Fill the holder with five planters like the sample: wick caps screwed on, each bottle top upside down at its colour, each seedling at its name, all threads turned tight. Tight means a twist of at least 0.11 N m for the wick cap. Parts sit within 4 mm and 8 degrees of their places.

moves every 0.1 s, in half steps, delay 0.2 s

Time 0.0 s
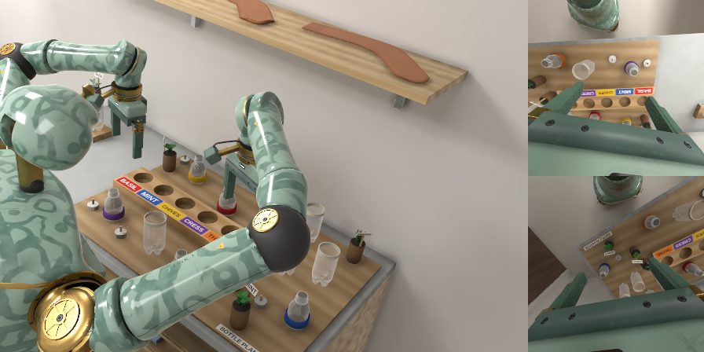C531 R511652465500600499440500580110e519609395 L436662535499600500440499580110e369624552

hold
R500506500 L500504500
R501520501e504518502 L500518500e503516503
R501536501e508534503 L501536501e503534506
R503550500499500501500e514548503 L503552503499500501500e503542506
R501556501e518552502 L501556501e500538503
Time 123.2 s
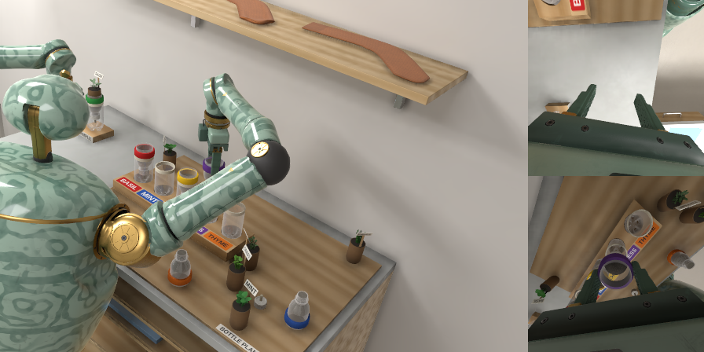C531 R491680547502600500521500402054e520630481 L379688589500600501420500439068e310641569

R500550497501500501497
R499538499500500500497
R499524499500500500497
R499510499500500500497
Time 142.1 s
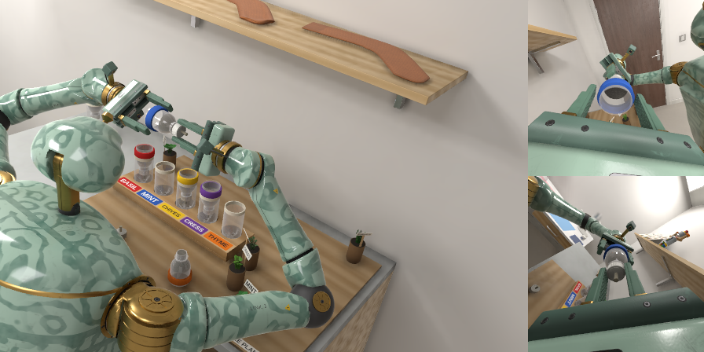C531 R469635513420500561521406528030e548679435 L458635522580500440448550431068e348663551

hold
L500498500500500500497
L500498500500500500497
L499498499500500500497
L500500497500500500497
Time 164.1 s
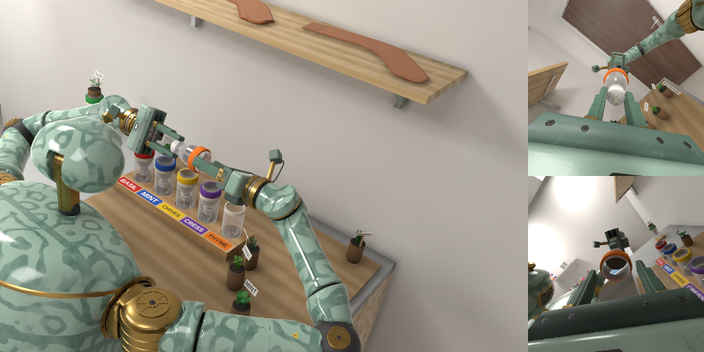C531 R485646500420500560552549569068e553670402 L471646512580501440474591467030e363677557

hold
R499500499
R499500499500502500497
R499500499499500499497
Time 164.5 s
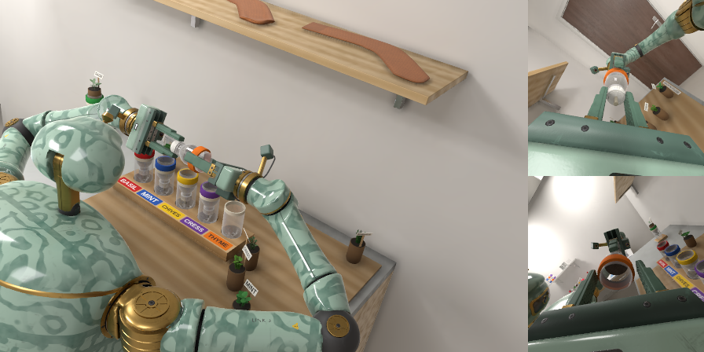C531 R482646503420500560552549569068e554668407 L471646512580501440474591467030e363677557

R499498499500500497497
R499498499501500499497
R499498499500500500497
R499500499500500500497
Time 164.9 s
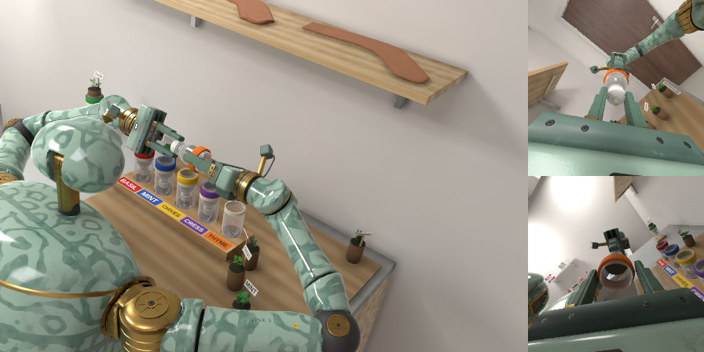C531 R482646503421501561553549569062e554668407 L471646512580501440474591467030e363677557

R500500500500500500497
R499500499500500500497
R499498499e500494497
R499498499500500500497e500494497
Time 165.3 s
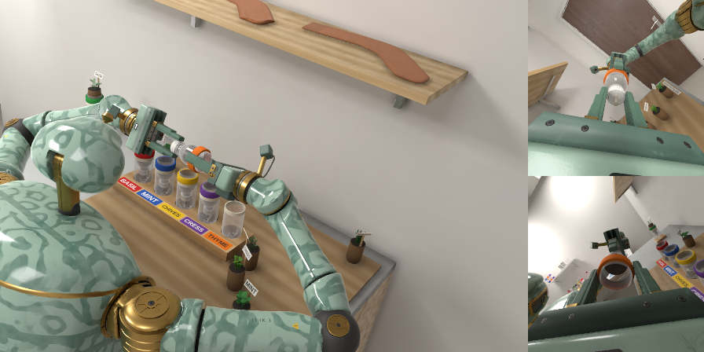C531 R482646503421501561553549569058e554668407 L471646512580501440474591467030e363677557

R499498499500500500497e499496501
R499498499500500500497
R499500499500500500497
R499500499501500501497
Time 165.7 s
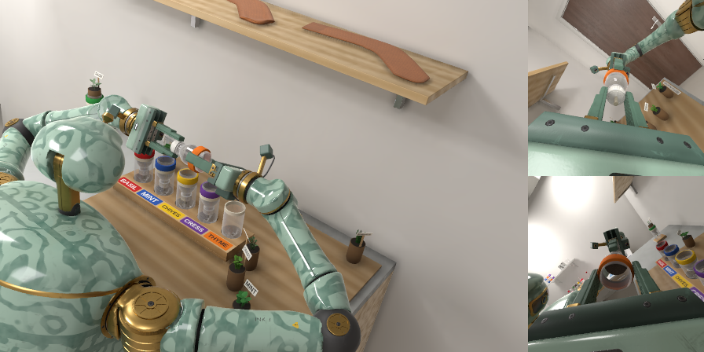C531 R482646503421501561553549569057e554667406 L471646512580500440474591467030e363677557

R500500500501500501497
R499498499500500500497
R499498499500500500497
R499498499497500503497
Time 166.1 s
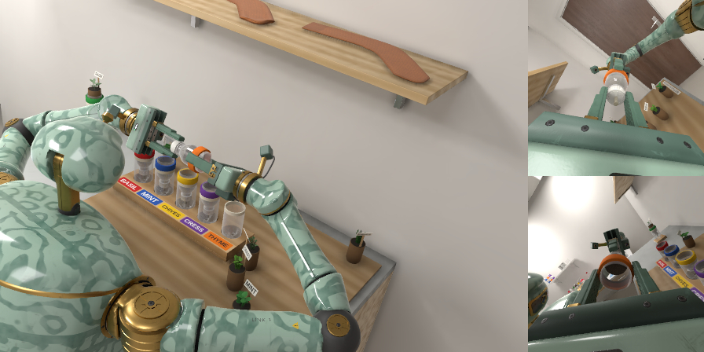C531 R482646503421500561553549569056e553667406 L471646512580501440474591467030e363677557

R499500499480500516497
R499498499459500533497
R499498499439500546497
R499498499425500557497
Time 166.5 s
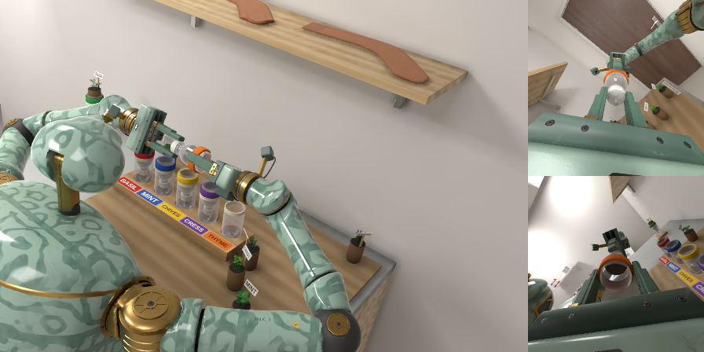C531 R482646503421500561549560563056e553667406 L471647512580501440474591467030e363677557

R499498499419500562497
R499498499417500564497e495466491
R499498499417500564497
R499498499417500564500
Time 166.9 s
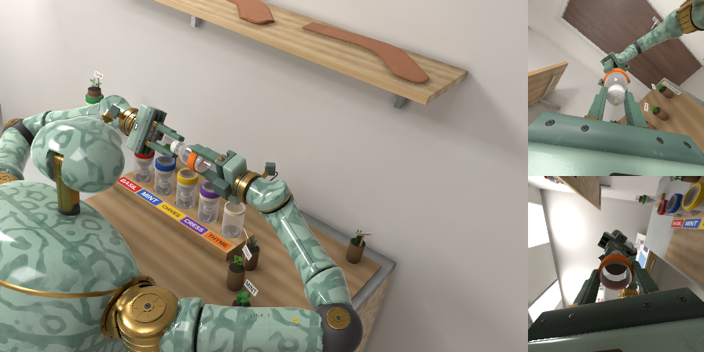C531 R482646503421500561514597518056e553662405 L471646512580500440474591467030e363677556

R499498499417500564500
R499500499419500562500
R499500499419500562500
R497498500417500564497
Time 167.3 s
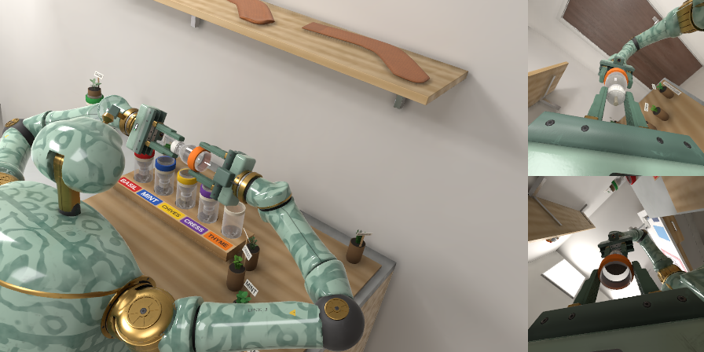C531 R482646503421500561468586459056e552656403 L471646512580500440475591466030e363678557

R499498499417498564497e489462494
R499498499419498562497
R499498499419500562500
R499500499417500564500
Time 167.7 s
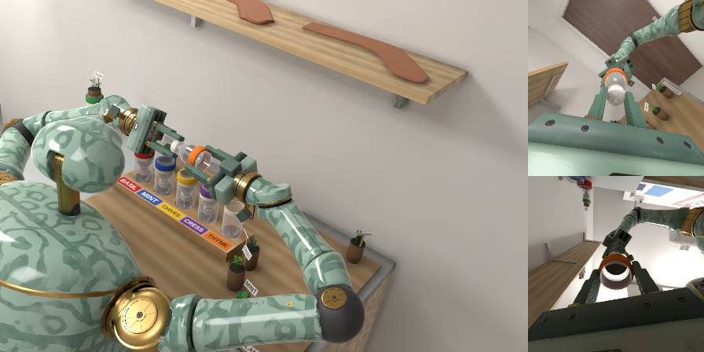C531 R482646503421500561441526424056e550650402 L471646512580500440475591466030e363677557

R500500500417498564497
R499500499417498564497
R499498499417498564500e490478501
R499498499417500564500e494488500
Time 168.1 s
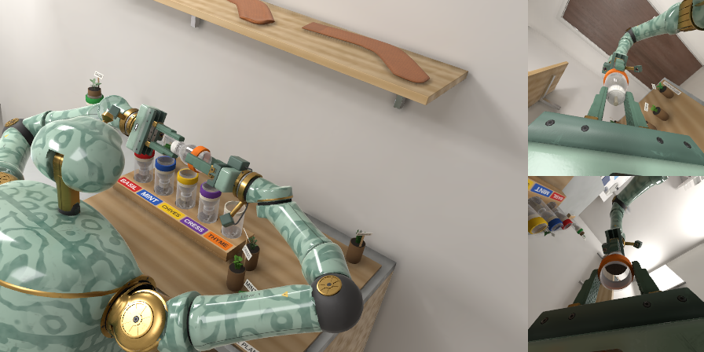C531 R482646504421500561447451431056e548643401 L471646512580500440475591466030e363677556

R500500500417500564500e497494500
R499500499419500562500
R499500499429500556500
R499498499442500546497
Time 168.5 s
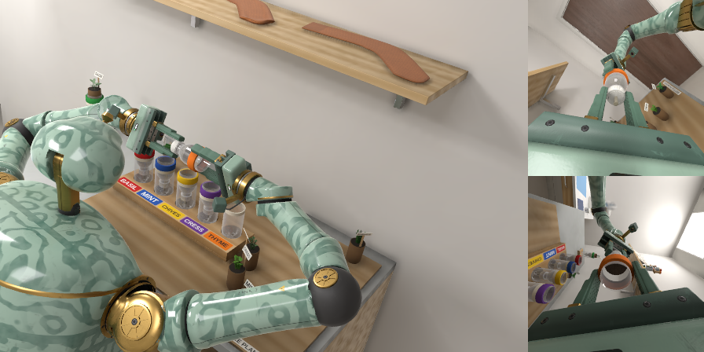C531 R482646504421501561488402485056e545639401 L471647512580500440474591466030e363677557

R499498499464500529497
R500500500
L499500499501500499500
R500500500500500500500
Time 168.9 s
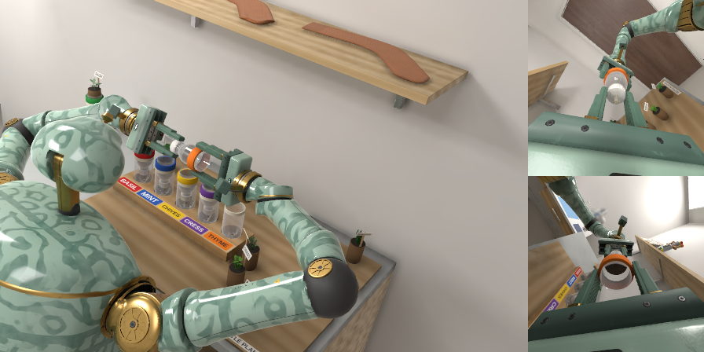C531 R482646504421500561510401513056e544635401 L471646512580501440474591466030e363677557

L499498499
R500498500500500500497
R500500500500500500497
R499500499499500501497
R499500499499500501497
hold
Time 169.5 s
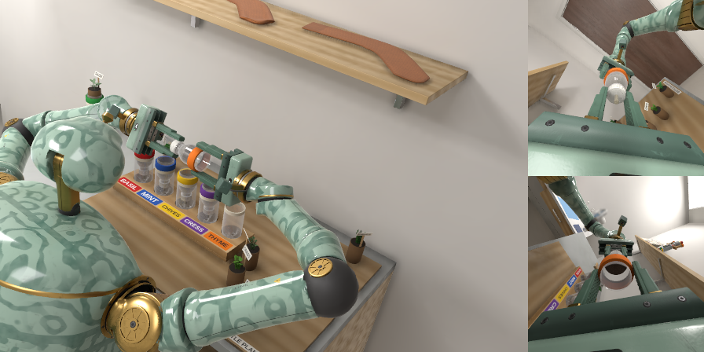C531 R482646504421500561509401513056e544635401 L471647513580501440474591467030e363677556

R500500500493500504500
R500500500488500508500
R499498499490502507500
hold
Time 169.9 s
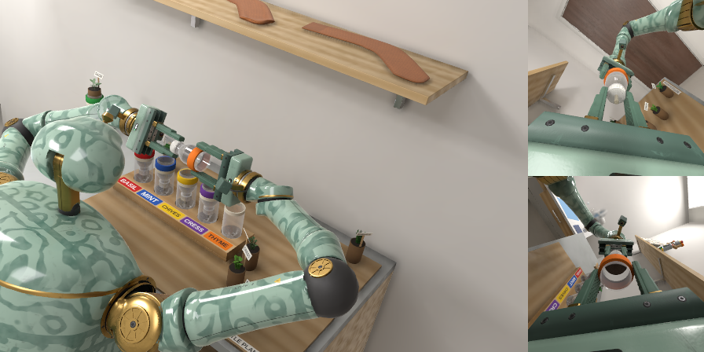C531 R482646504421500561511402515056e544635401 L471647513580501440474591466030e363677557

hold
R500500500
R500500500497500503500
R499500499490500507497
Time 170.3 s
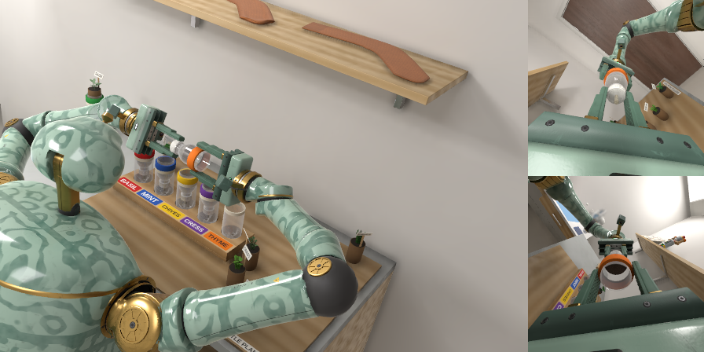C531 R482646504421501561513403518056e543634401 L471646512580500440474591466030e363677557

R499500499481500515497
R499498499477500519500 L499498499503500497500
R499498499478500518500
R499498499485500511500
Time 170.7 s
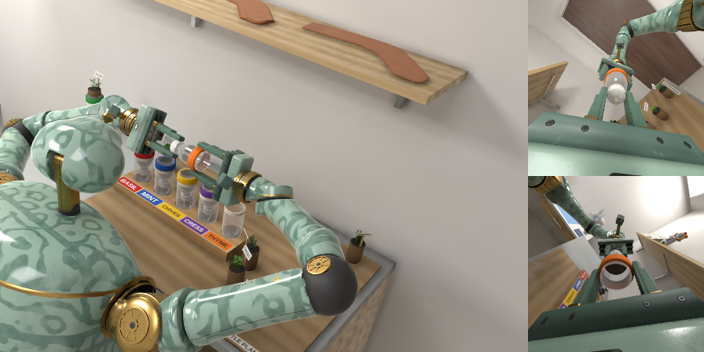C531 R482646504421500561518405524056e543634401 L471646512580500440474590466030e363677557

hold
hold
hold
R499498499493498507500e494490503
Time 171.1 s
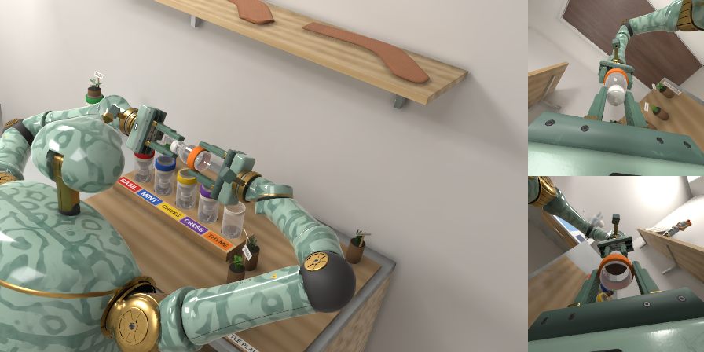C531 R482646504421501562526409534056e542632401 L471646512580500440475591467030e363677557

R499498499487498509497e487480504
R497500500484500512500
R499500499485500511500e480472502
R499500499490500507500
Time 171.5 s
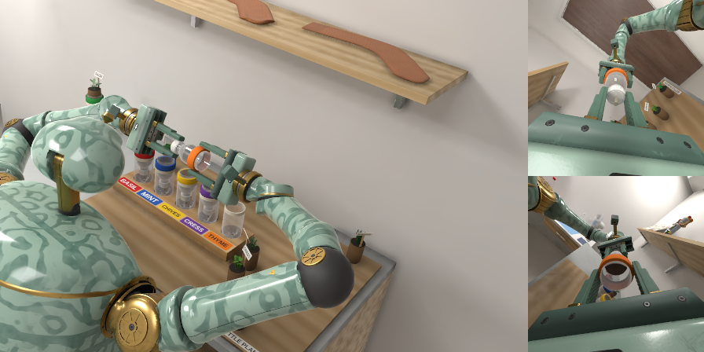C531 R482646504421501561529413539056e541630401 L471646512580500440475591467031e363677557

hold
R500500500
hold
L499498499501500499500
L499498499510500493500
L499498499517500486500
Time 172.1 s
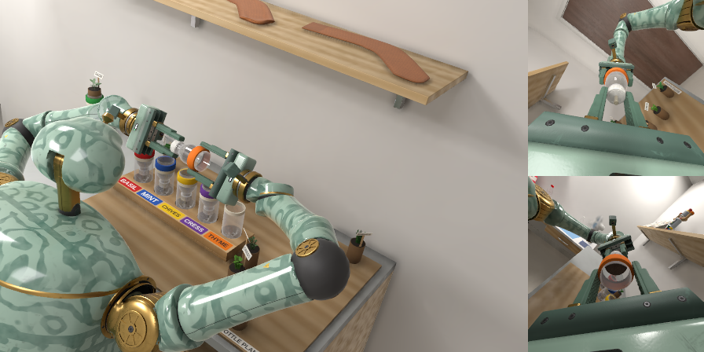C531 R482646504421500561533416544056e538627401 L471647513580500440475591467030e363677557

hold
L499500499504500496500
hold
hold
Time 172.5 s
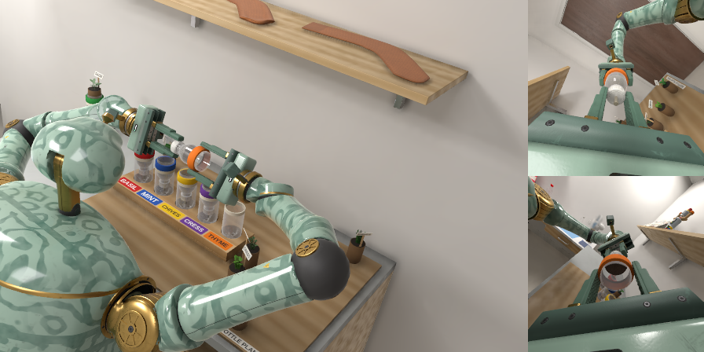C531 R482646504421501561533416544056e538627401 L471646512580500440480594474030e363678557

L500498500500500500518
hold
hold
hold
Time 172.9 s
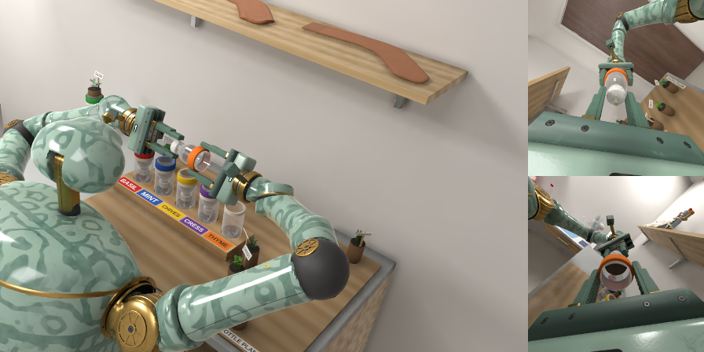C531 R482646504421501561533417544056e538627401 L471646513580500440480594474048e363678557

L499500499
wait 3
R499498499519500485500e514518498
R499498499539500472500e530542497
R501500499557500458500
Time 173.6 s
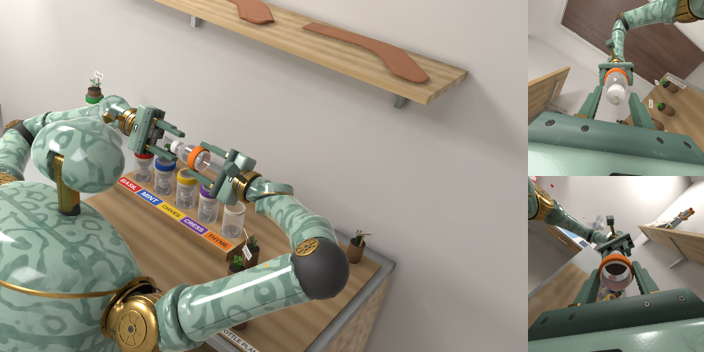C531 R482646504421501561532416543056e538627401 L471646513580500440480595474048e363678557

R501500499567500448500
R499498499565500450500
R499498499554500458500
R499500499532500476500
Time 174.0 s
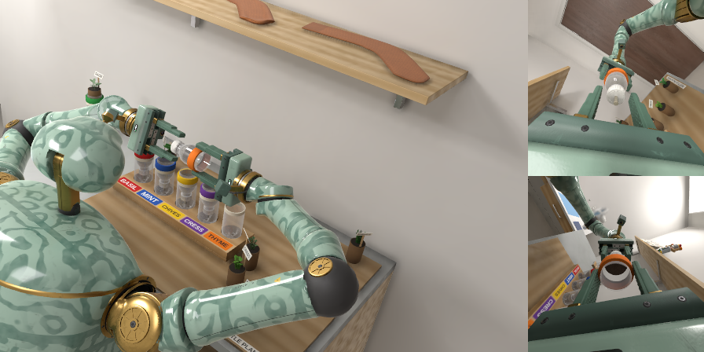C531 R482646504421501561497400497056e544636401 L471647513580500440480594474048e363678556

hold
hold
hold
hold
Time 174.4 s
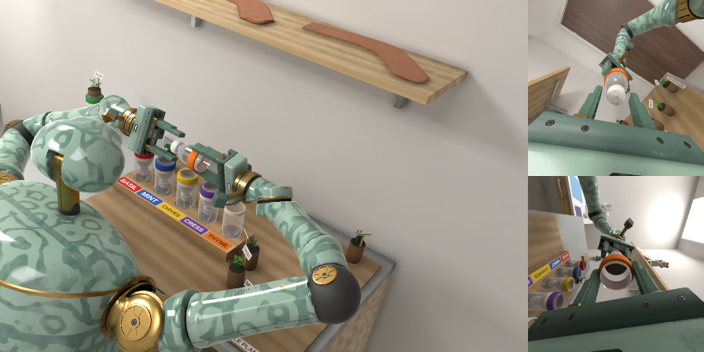C531 R482646504421500561486402483056e545638401 L471646513580500440480595474048e363678556

L499498499500500500494
hold
L499500499501500499494
hold
L499500499500500500494
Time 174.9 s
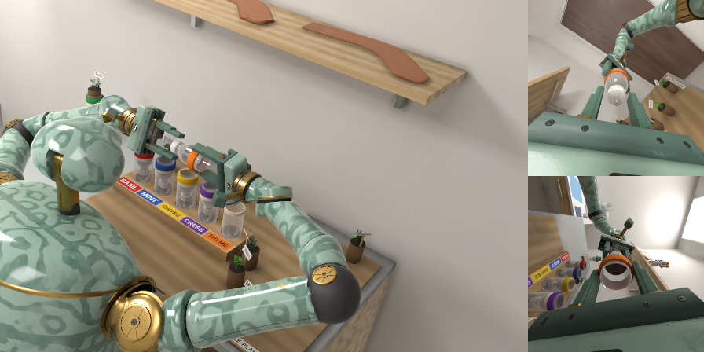C531 R482646504421500561486402483056e545638401 L471646512580500440480595474038e363678556

L499498499
L500498500500500500494
hold
hold
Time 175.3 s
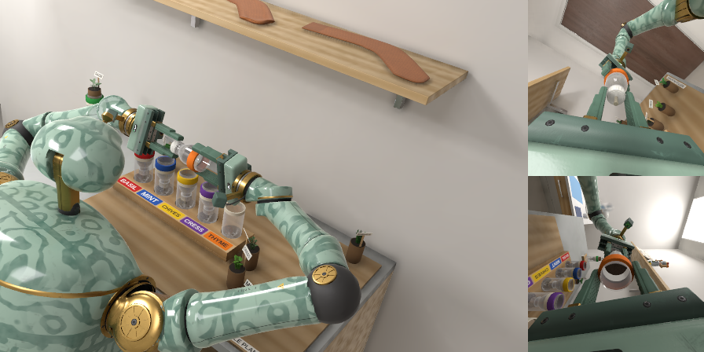C531 R482646504421500561486402483056e545638401 L471646512580500440481595474030e363678556

hold
R499498499491500505500 L499498499500500500494
R499498499484500512500
R499500499481500515500
R499500499481500515500
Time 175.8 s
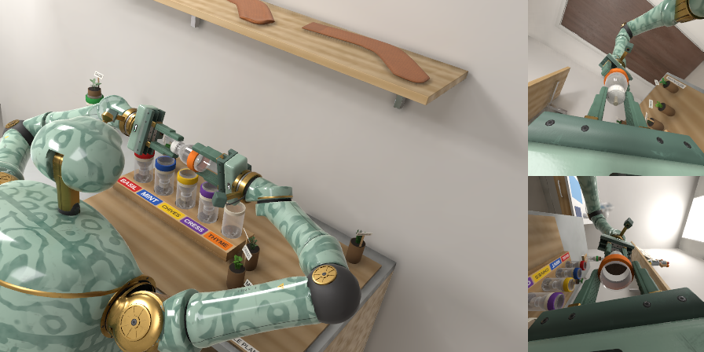C531 R482646504421501561487402485056e545638401 L471646513580500440480594474030e363678556

R499500499487500509500
R500498500494500503497
R500500500499500501497
R500500500499500501497
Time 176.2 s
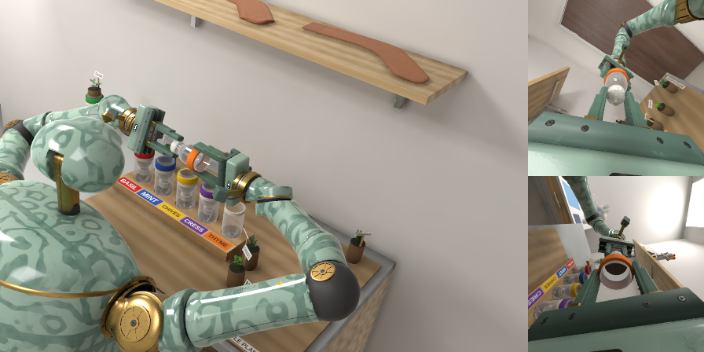C531 R482646504421500561496400496056e545637401 L471646513580500440480594474030e363678556

R499500499499500501497
R499498499500500500497
R499500499500500500497
R500500500499500501497
R500500500499500501497
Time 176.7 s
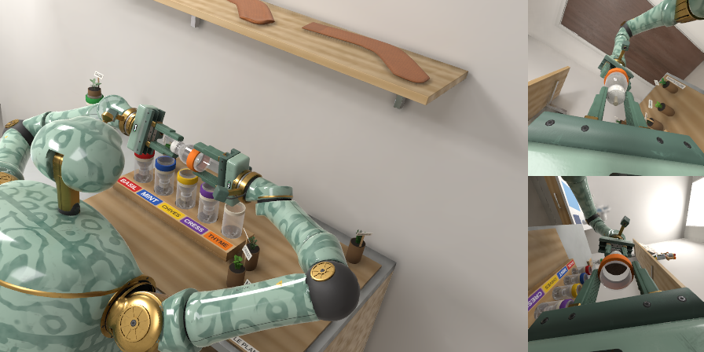C531 R482646504421500561497400496055e545637401 L471646513580500440480594474030e363678556

R499498499500500500497 L500498497501500499518
hold
R499500499499500501497
R500500500499500501497 L500500500
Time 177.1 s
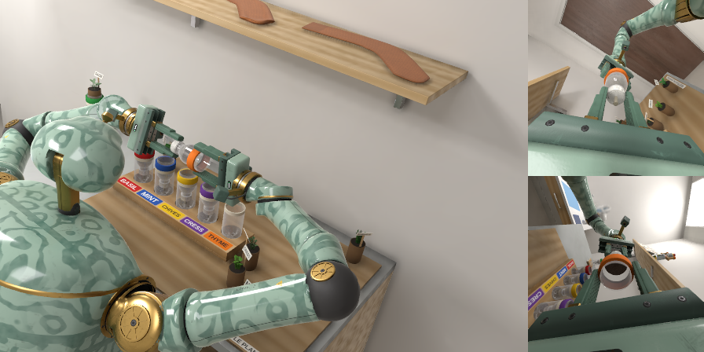C531 R482646504421500561497400496055e545637401 L471646512580501440480595474044e363678556

R500500500500500500497 L497500503
R499498499500500500497 L481500512
R500500500500500497497 L462504527500500506500
R505508509503500480497 L442522549502498528500
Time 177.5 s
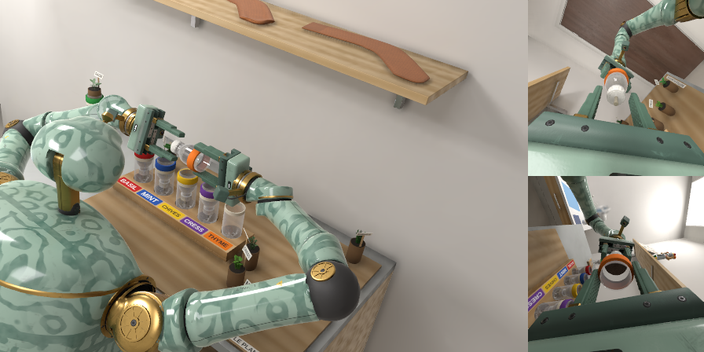C531 R482646504421500561497400497055e545637401 L470646513580500440480595475048e363678556

R511518520507498458497e481466518 L427544568504496554503
R520530533512490431497e471450536 L423564575506490577500
R531542545516482411497e464444553 L422580578510482595500
R538546549516472400497e461448569 L422586584514472602500
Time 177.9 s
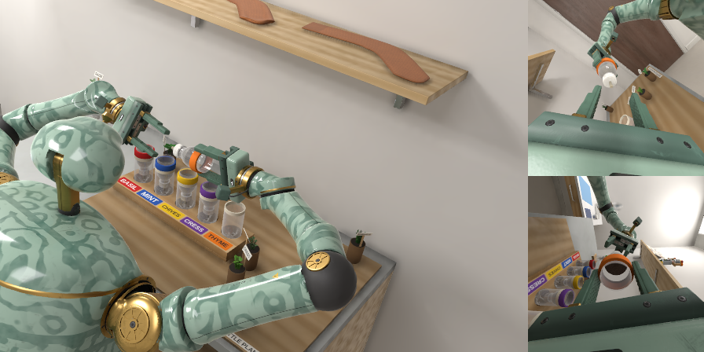C531 R484649507421515560476403493055e543633403 L457653525578523442457586475051e352675553

R541546549513464397497e463464584 L419586587516464602500
R544548550509454401497e464478596 L415582588522454600500
R546548550505444405497e460488606 L416578589528448594503
R545544548497436409497e442488617 L419570584534448583500
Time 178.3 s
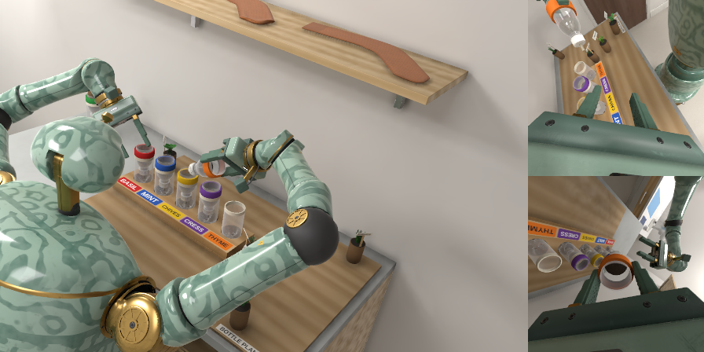C531 R492659517437561547423443470055e535623417 L440671542553576461416541465051e348664551

R545542545489430415497 L427560574536452571500
R544538544483426423497e415504626 L444542558531462553500
R541534541478428433497e414520616 L463526537523476533500
R536526532478440450497e420526596 L482512519514488517500
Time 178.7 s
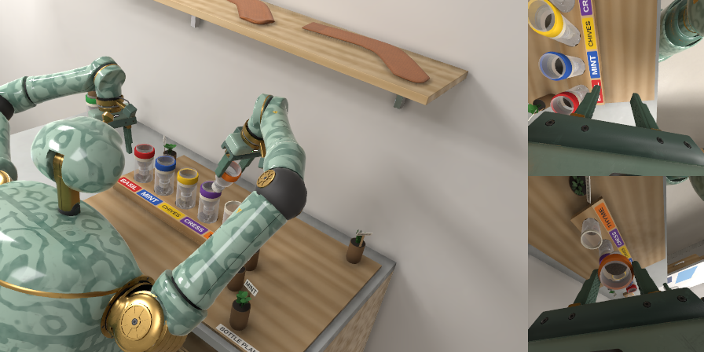C531 R502668527471593520427492432055e523621440 L424685559511599492421504439054e351655551

R523516522481456465497e441528569
R510508510489476483500e472522537 L499498499
L500498497501500501500
hold
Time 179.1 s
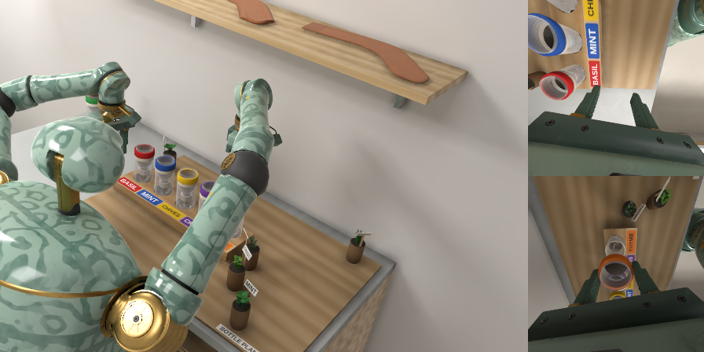C531 R509673534499600500458500409055e508626460 L420687563500600500426500433054e352652551

R500500497500500500500
R499504499500500500497
R497524497500500497497
R499546496500500497497
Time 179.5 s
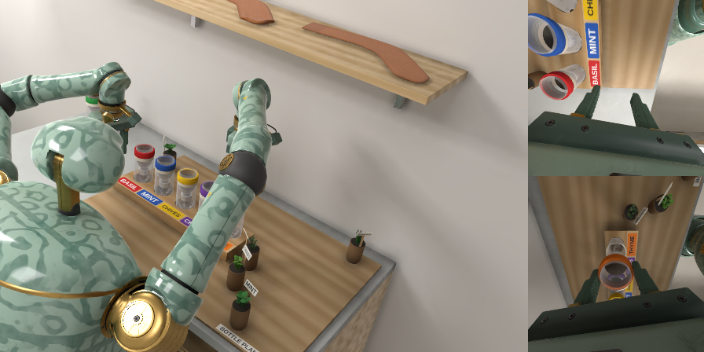C531 R509673534500600499459500409055e507627462 L421687562499600501426500433054e353652551

R499566496501500499497
R499576499500500500497
R499572499500500500497
R499556499500500500497
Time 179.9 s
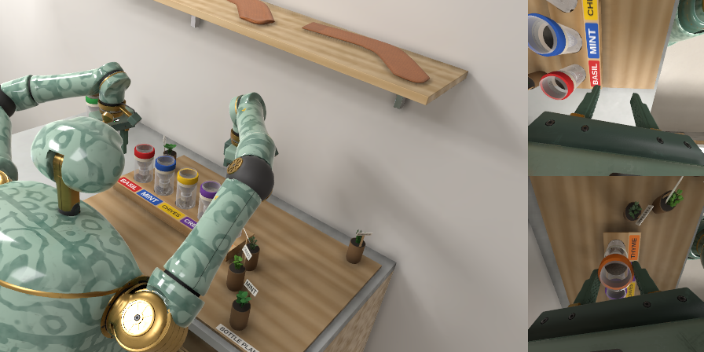C531 R509684533501600500459500409055e511629461 L421687562500600501426500433054e353652551

R499542499500500500497
R500532500500500500497
R500516500500500500497
R500504497500500500497
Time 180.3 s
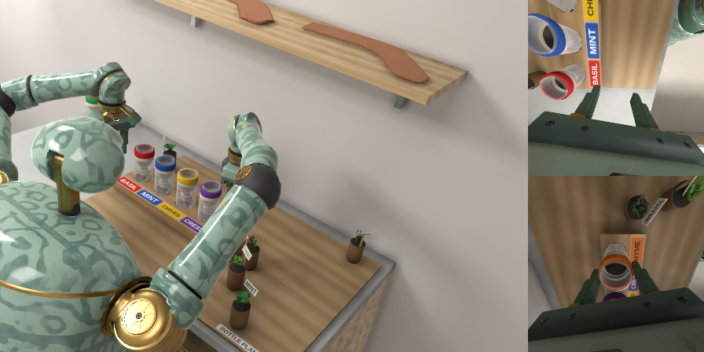C531 R508696533501600499459500409055e515633462 L421687562500600501426500433054e353652551

R500498497501500499497
R499498499501500499497
R499498499500500500497
R500498500500500500514
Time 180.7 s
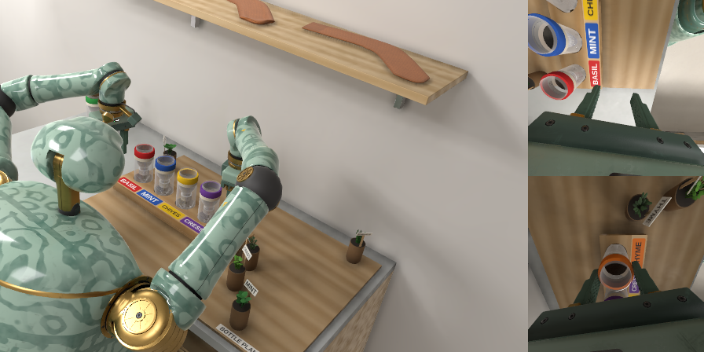C531 R509698533502600500459501409055e516634462 L421687562500600501426500433054e353652551

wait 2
R499500499
R499496499
R499478499500498500500
R500460497500488500500
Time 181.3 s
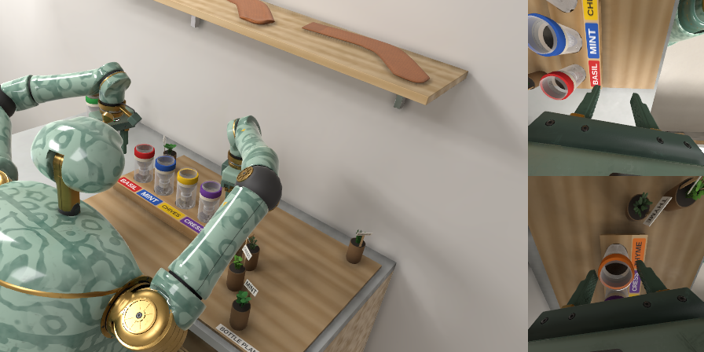C531 R509698533502600500459501409069e515634462 L421687562500600501426500433054e353652551

R503454489499458501500
R508458482499426501497
R512476478500406500500
R512490478500398500500
